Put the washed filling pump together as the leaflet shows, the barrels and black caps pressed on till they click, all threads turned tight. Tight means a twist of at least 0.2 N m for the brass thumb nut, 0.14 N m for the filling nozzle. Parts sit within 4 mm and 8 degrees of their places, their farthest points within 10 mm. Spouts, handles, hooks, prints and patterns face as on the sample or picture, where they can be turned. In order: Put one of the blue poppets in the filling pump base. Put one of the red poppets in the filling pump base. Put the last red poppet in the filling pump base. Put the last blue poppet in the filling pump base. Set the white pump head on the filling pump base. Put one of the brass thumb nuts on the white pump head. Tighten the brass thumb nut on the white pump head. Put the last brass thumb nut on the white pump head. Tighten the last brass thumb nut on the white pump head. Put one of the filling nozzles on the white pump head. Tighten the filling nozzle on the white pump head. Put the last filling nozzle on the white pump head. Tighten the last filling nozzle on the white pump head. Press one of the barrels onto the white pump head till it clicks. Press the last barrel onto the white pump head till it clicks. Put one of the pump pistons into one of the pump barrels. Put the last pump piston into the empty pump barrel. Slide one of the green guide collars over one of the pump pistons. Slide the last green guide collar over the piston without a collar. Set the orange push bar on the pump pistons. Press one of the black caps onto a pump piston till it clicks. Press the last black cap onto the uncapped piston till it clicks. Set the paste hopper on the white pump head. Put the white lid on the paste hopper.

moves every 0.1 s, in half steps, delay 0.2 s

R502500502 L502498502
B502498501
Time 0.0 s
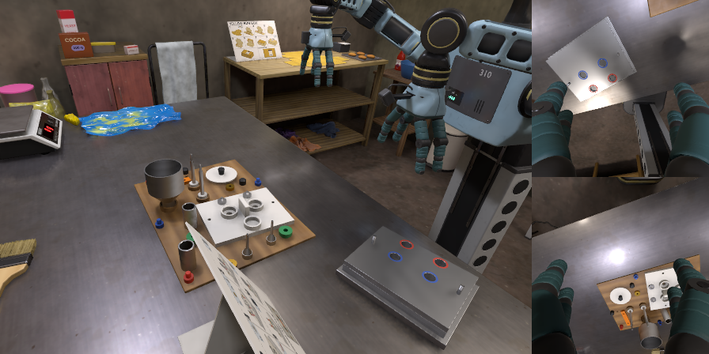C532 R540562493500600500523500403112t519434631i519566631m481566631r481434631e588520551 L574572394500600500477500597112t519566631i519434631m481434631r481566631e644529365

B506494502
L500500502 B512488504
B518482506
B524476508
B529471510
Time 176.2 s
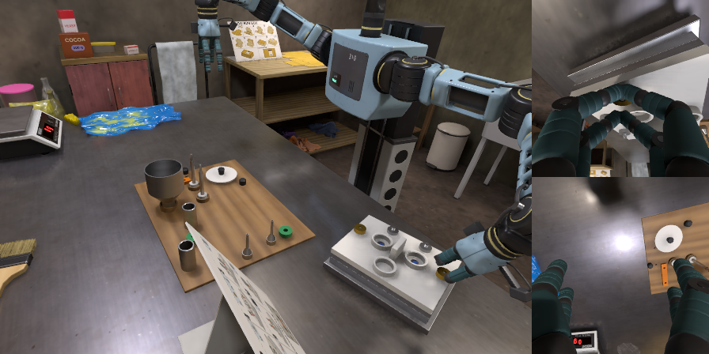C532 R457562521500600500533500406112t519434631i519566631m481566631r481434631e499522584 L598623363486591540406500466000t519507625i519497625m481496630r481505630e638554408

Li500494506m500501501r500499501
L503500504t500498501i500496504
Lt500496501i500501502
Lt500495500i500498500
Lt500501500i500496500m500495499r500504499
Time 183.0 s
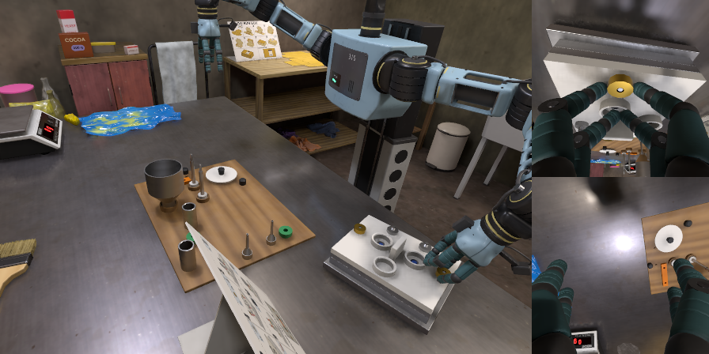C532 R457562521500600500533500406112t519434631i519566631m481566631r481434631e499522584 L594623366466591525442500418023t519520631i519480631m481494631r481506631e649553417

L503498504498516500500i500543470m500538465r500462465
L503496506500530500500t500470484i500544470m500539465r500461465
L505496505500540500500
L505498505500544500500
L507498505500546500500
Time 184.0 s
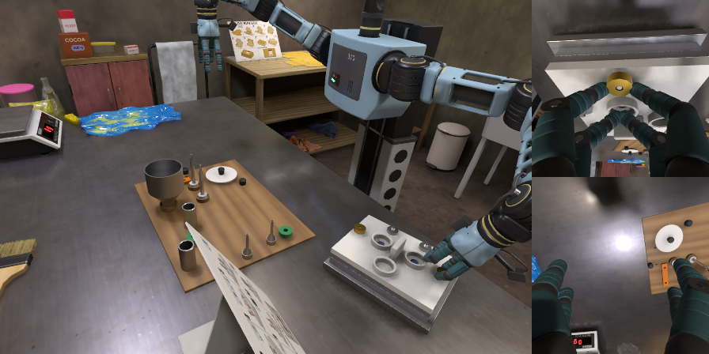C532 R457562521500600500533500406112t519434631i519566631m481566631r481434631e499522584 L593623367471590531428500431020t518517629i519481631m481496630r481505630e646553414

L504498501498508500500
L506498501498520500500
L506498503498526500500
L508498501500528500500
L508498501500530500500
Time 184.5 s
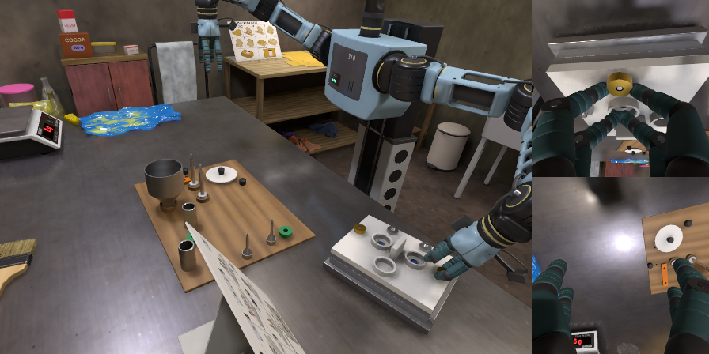C532 R457562521500600500533500406112t519434631i519566631m481566631r481434631e499522584 L594623367473590533422500437019t518517629i519481631m481496630r481505630e645553413

L508498501500530500500e488508489
L508498501498524498500
L508498499498516498500
L508498499498512498500t500472485
L509498495498510500500
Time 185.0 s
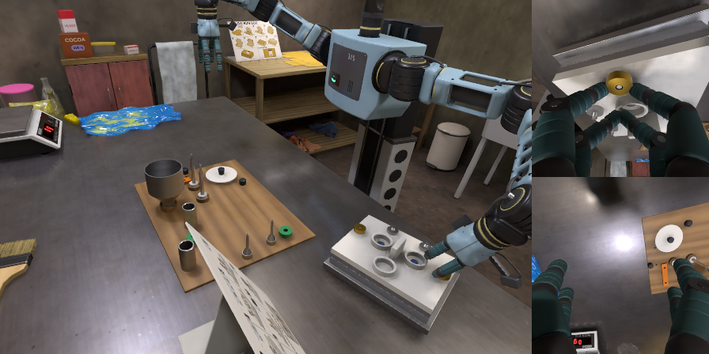C532 R457562522500600500533500406112t519434631i519566631m481566631r481434631e499522584 L594623368481590538411501454015t518515629i519484630m481496630r481505630e643554411

L507498493498510500500
L507498495498512500500i500539470
L506498497498516500500
L508498497498520498500
L505500495500516498500t501481489i500527479m500541464r500459464
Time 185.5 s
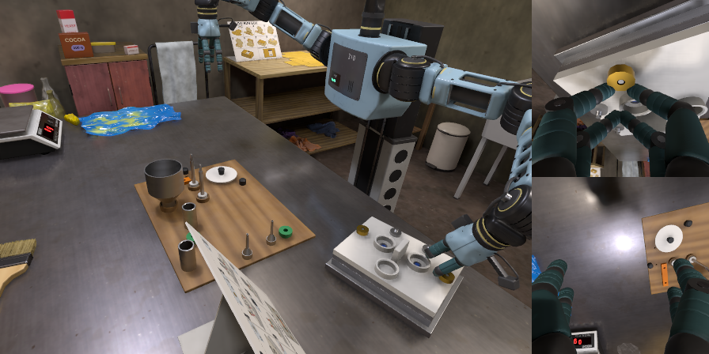C532 R457562522500600500534500406112t519434631i519566631m481566631r481434631e499522584 L595623369484591539408500462000t518506626i519497625m481496630r481505630e642554411

Lt500485493i500521486m500536472r500464472
L502500500t500506506i500492507m500500501r500500501
Lt500505505
Lt500503504i500495505
L502500502500502500500t500498501i500501502
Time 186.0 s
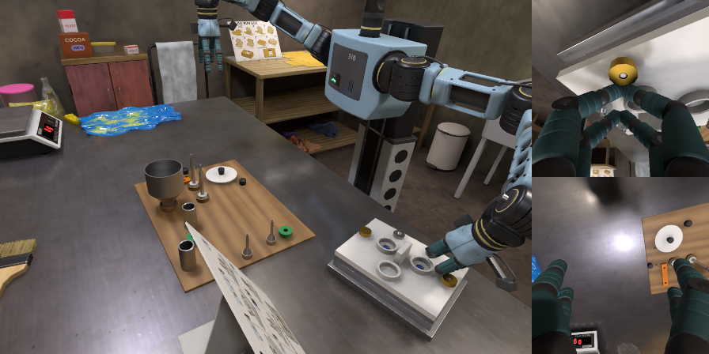C532 R457562521500600500534500406112t519434631i519566631m481566631r481434631e499522584 L596623368487591540405501468001t518510630i519493629m481494632r481507632e640554410

L503498504500516500500t500501500i500504500m500503499r500497499
L505498503500532500500i500505500
L505498503500542500500t501491496i500511494m500514493r500486493
L506498503500546500500t501482492i500522487m500525485r500475485
L506498501498548500500t500479489i500528480m500532478r500468478
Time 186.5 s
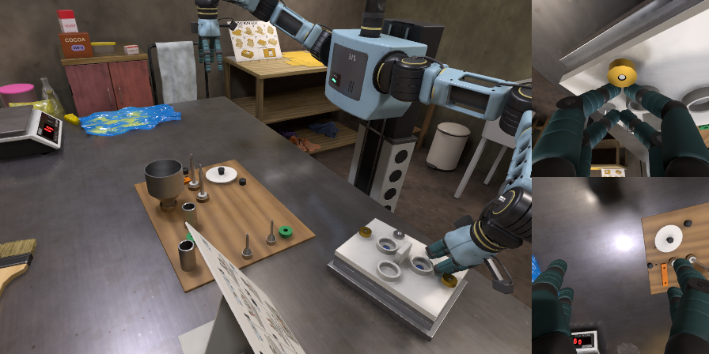C532 R457562521500600500533500406112t519434631i519566631m481566631r481434631e499522584 L596623368495591542401501487000t518507630i519495630m481494631r481506631e638553408

L506498499498548500500t500479488i500531477m500535474r500465474
L504498499500548500500t500478485i500534472m500538469r500462469
L504498499500548500500t500477484i500535469m500541464r500460464
L506500497500548500500t500476483i500537467m500542462r500459462e491506493
L504500497498546502500i500537466
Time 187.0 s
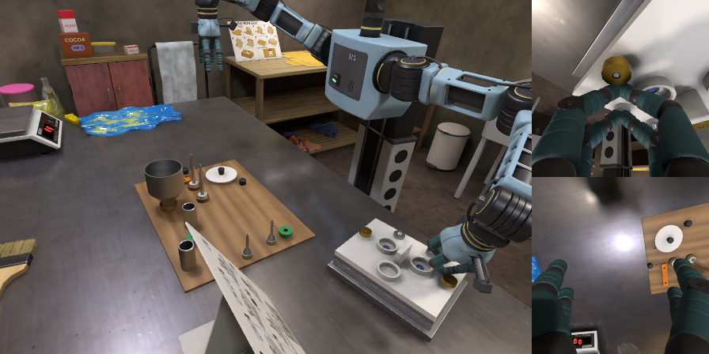C532 R457562521500600500534500406112t519434631i519566631m481566631r481434631e499522584 L598623368509591542402501520000t519503628i519496630m481495631r481505631e635553406

L504500497500546502500
L503500495500548500500i500538466
L503500495500548500500
L501500496498540500500
L501500496498524500500i500539465
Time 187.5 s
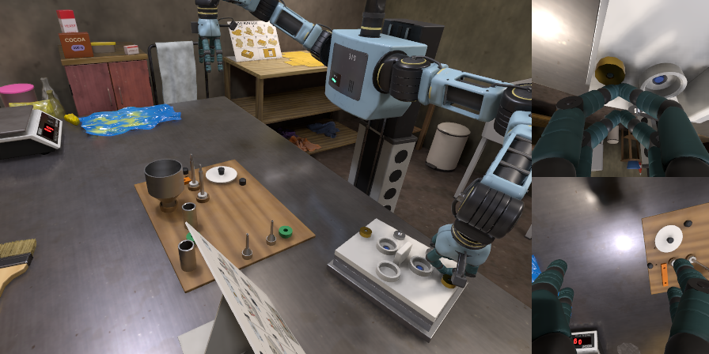C532 R457562522500600500534500406112t519434631i519566631m481566631r481434631e499522584 L599623368523591536415500553000t519503628i519495630m481496631r481505631e634553405

hold
hold
Lt500480486i500535470m500538467r500462467
L500500502t500485490i500528479m500531476r500469476
Lt500491494i500520486m500523484r500477484
Lt500497498i500511493m500514491r500486491
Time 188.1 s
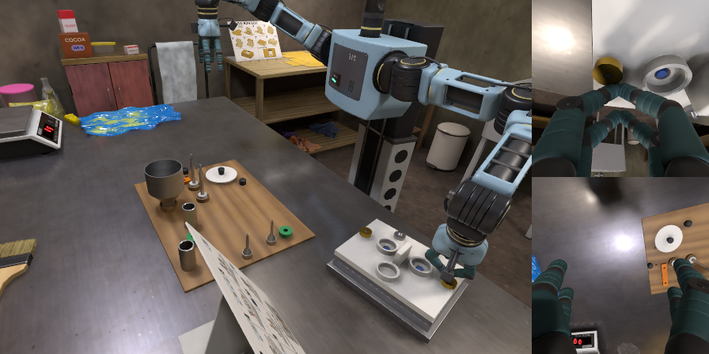C532 R457562521500600500533500406112t519434631i519566631m481566631r481434631e499522584 L600623367526591533421501562000t519505628i519495629m481495631r481505631e634553405

Lt500503501i500501499m500504497r500496497
Lt500505501i500498500m500502498r500498498
L500498500500498500500t500504501i500497500m500501498r500499498
L500498500500496500500t500507502i500493501m500495500r500505500
L500498502500494500500t500512502i500485502m500485501r500515501
Lt500514501i500482502m500481501r500519501
Lt500513501i500483502r500515501
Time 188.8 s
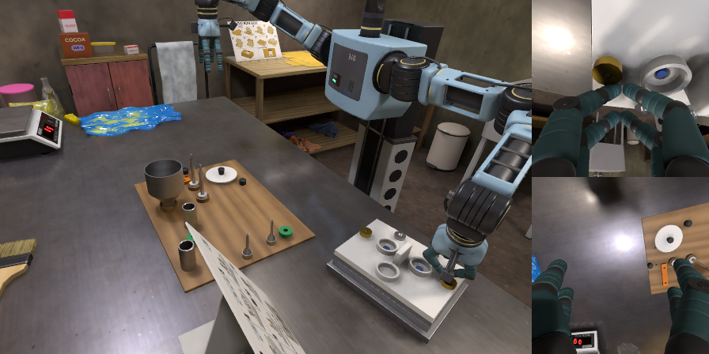C532 R457562521500600500533500406112t519434631i519566631m481566631r481434631e499522584 L600623367526591533420501560006t519513630i519491629m481489630r481511630e634553405

Lt500512502m500492500r500507500
Lt500511502i500497500m500498500
Lt500511503i500501500
L497494505t500512503m500501500r500499500
L497480505500498500500
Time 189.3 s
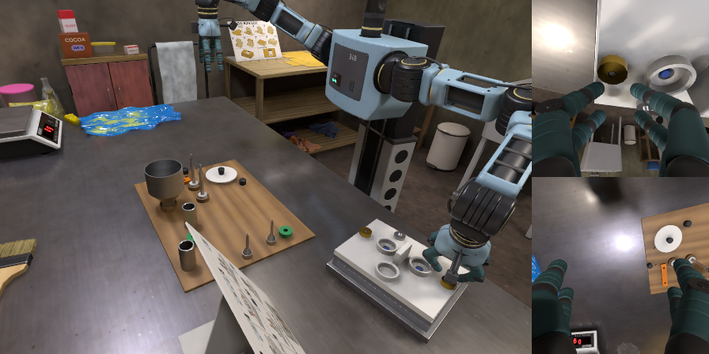C532 R457562521500600500534500406112t519434631i519566631m481566631r481434631e499522584 L600623367525591533419501559027t518518629i519475631m481475631r481525631e634553405

L496468503500494500500t501512503m500501500
L496472503500480500500t501510502i500501500m500501500r500499500
L496482503500468500500t501506501m500501500
L498490500500460500500t500496499m500502500r500499500
L498494498500456500500t500493499r500499500
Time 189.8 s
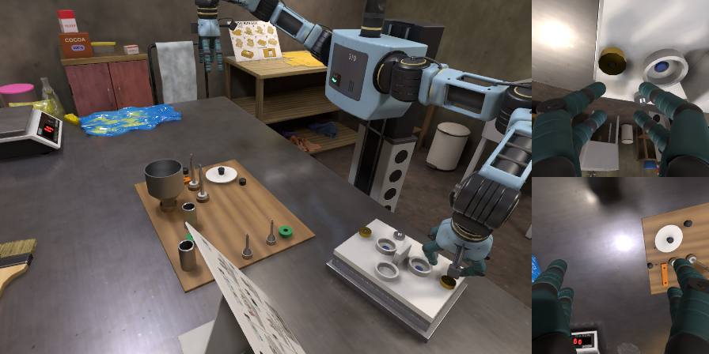C532 R457562521500600500533500406112t519434631i519566631m481566631r481434631e499522584 L599618367522591536414501551038t519531633i519477631m481476631r481524631e635553406

L496494499500456502500t500493499m500501500
L494494499500456502500
L494494499500456500500
L495494497500454500500t500503499i500496500m500496500r500504500
L495494497500454500500e509508505
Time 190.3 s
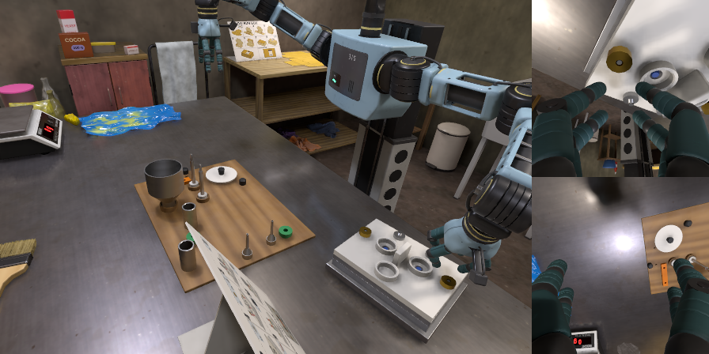C532 R457562521500600500533500406112t519434631i519566631m481566631r481434631e499522584 L598617366510591541403500523030t519523632i519477631m481477631r481523631e635552406

L495494497500456500500i500497500
L495496497500456500500
L495496495500456500500
L495496495500456500500
L495494495498456500500
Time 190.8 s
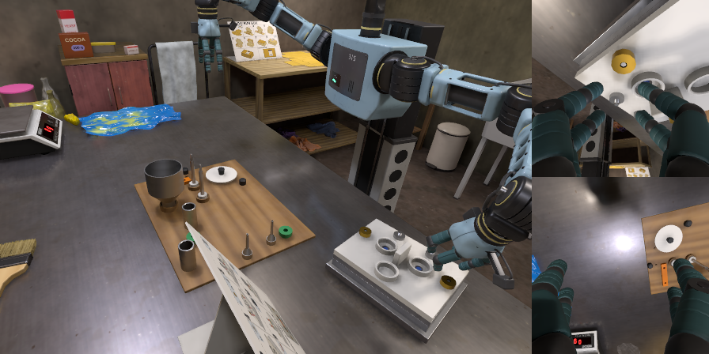C532 R457562521500600500533500406112t519434631i519566631m481566631r481434631e499522584 L596617365494591542401501484037t519526631i519474631m481474631r481527631e637553407

L495494497498454500500
L495494497500454502500
L497496494500454502500
L495496495500456500500e516504512
L495496495500456500500
